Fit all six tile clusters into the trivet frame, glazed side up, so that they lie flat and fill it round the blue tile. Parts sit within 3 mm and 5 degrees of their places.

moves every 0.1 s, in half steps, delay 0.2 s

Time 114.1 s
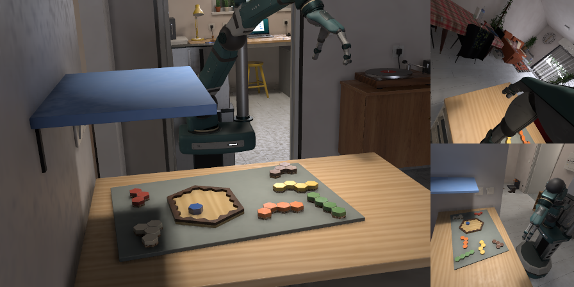C518 R582555600500600500562500422096t515488623i521606624m504606625e512545681

hold
Rm500498500
Ri498500500m500481499
Ri496500500m500456485
Ri495500500m501444462
Rm502457456
Ri498500500m502481467
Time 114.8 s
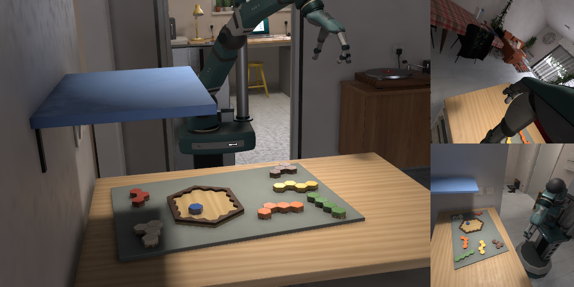C518 R582555600500600500562500422087t515488623i519605624m504574618e512545681

Rm501495486
Rm501499493
Rt500501500i499499500m500500495
R493500495500502500500t500511501i499489501
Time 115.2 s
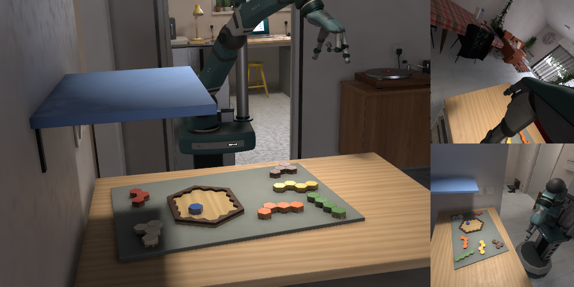C518 R581555600500600500562500422072t515488623i516605624m506544579e512545681

R482502487498504499500t500509501
R462504473498508499500t500508501
R440506460497512498500t500503500
R421510449497518498500t500506501i500494501m500500499
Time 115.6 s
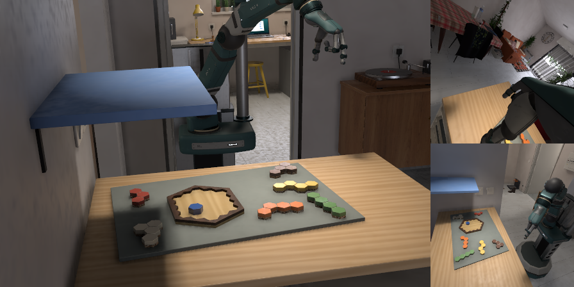C518 R579555598500600499561499421058t515497624i515595625m506544574e511545682

R410510447495520497500t500501500i500498500m500500501
R404510449495520497500t500504501i501495501m500500499
R399512453494520498500t500499500i500501500m500500501
R395514458496520499500t500501500
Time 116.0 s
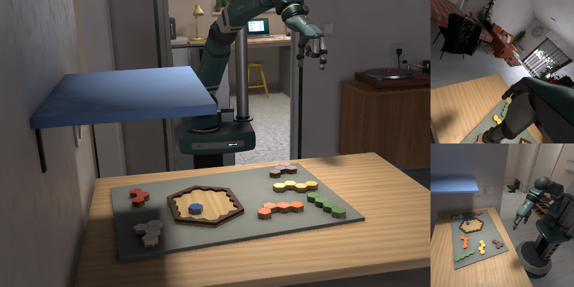C518 R563557588502600497550496413052t515501625i515591625m506544574e504542683

R393516461496520499500
R393516468494520498500
R391516474494520498500
R389518480496520499500
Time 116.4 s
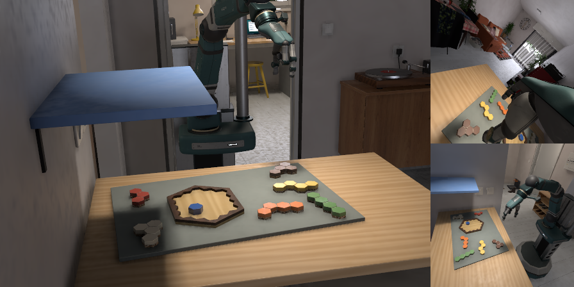C518 R542560579503600493537492407051t515501625i515592626m506544575e496538687

R388520482496520499500
R388520489494520501500
R387520496493520500500
R388522502493520500500
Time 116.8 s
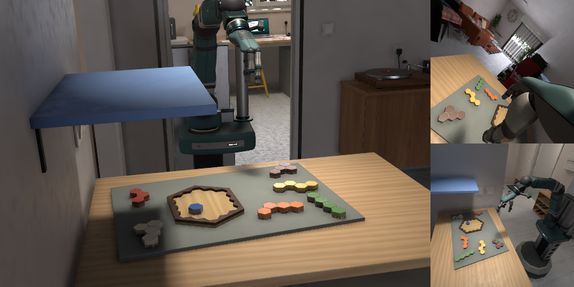C518 R519564575503599489522488403051t515502625i515592626m506544575e489535692

R389524505496522499500
R389526512496522499500
R390526518494520501500
R392526524494520501500
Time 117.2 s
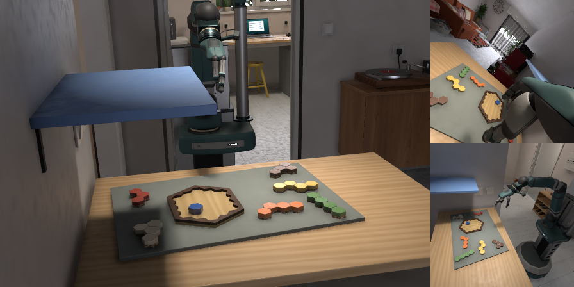C518 R497569576502599484507484402051t515502625i515592626m506544575e484533699

R393528530494520501500
R395528534494520501500
R398528540496522502500
R400530544496522502500
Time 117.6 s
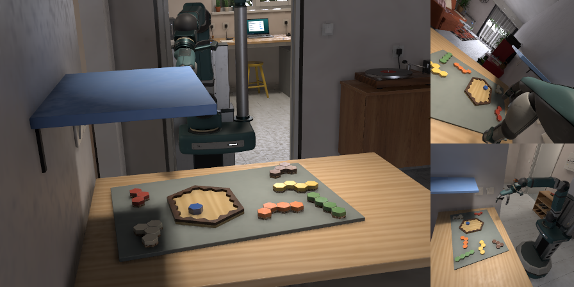C518 R475575581499598480492480402051t515502625i515592626m506544575e481531708

R402532548496522502500
R405534555493522503500
R410534561495522504500
R414534566496522502500
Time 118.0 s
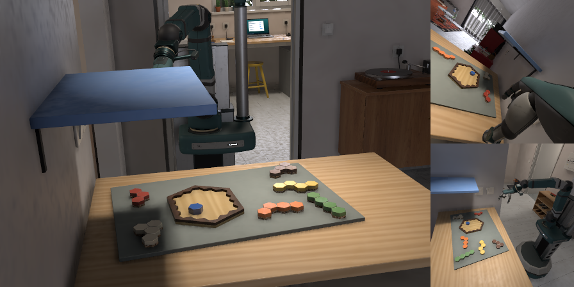C518 R455582591495597477477476406051t515502625i515592626m506544575e481530716

R418536567496522502500
R424536569495522504500
R432534569495520504500
R447528558498516503500
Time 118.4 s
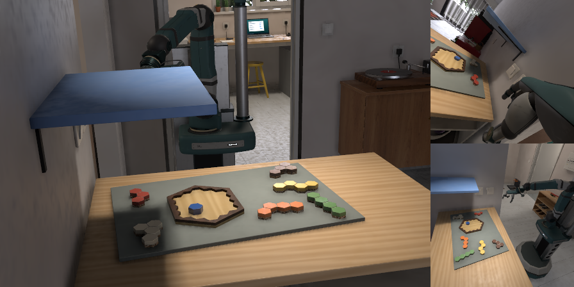C518 R438589604490596474463472412051t515502625i515592626m506544575e483530724

R464520541499512502500
R479510522
R490504510
hold
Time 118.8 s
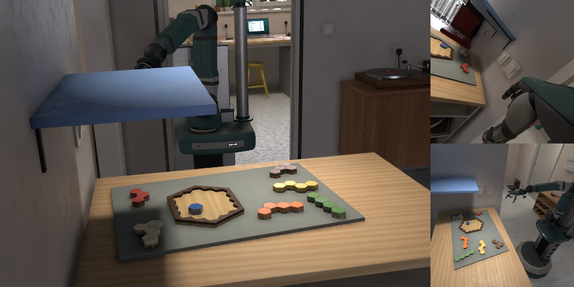C518 R429594614486595472454469417051t515502625i515592626m506544575e487531729

hold
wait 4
R500502500e498488496
R500502500500500500500e496476492
Re494468491
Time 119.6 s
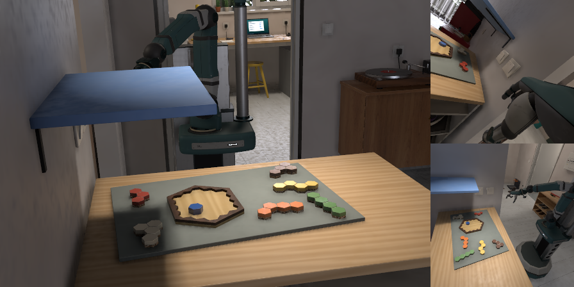C518 R428595615485595473454469417051t515502625i515592626m506544575e487531730

Re494464488
Re492460487
Re492458484
Re492458484
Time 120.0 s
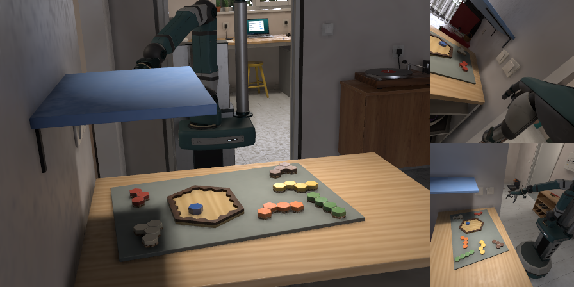C518 R428595615485595473454469417051t515502625i515592626m506544575e486525728

Re490460483
Re492462484
R500500500e492468484
Re494474488
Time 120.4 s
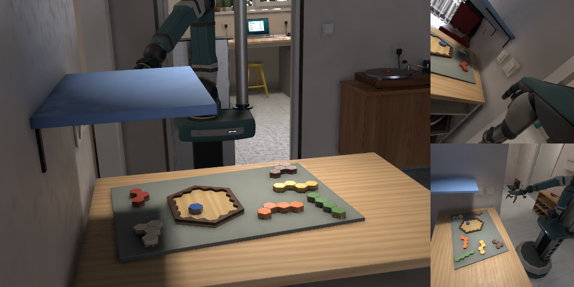C518 R428595615485595473454469417051t515502625i515592626m506544575e484516725

R500498500e496482492
Re496488495
hold
hold
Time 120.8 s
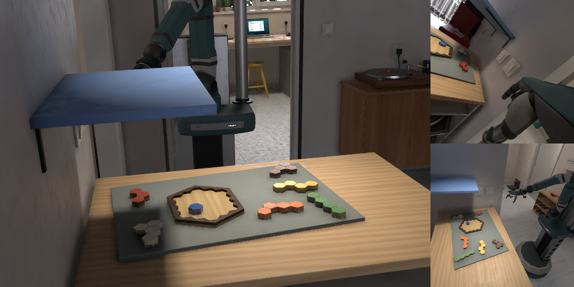C518 R428595615485595473454469417051t515502625i515592626m506544575e483510722

hold
hold
B500500502
B500500508
B500500518
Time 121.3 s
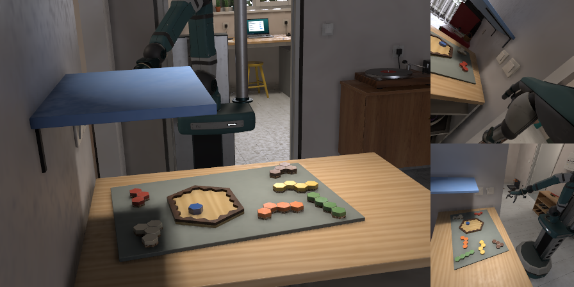C518 R428595615485595473454469417051t515502625i515592626m506544575e483509722

B500500530
B500500540
B500500549
R501500498 B500500556
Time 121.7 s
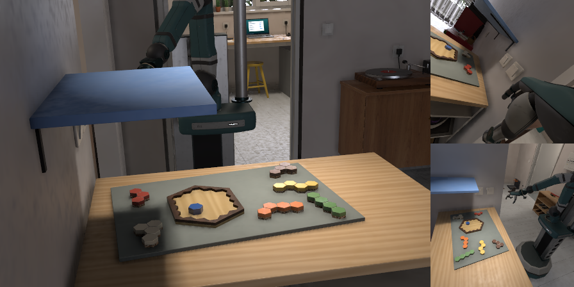C518 R434595613486595472458469415051t515502625i515592626m506544575e483509722

B500500564
B500500570
R502500501 B500500575
B500500579
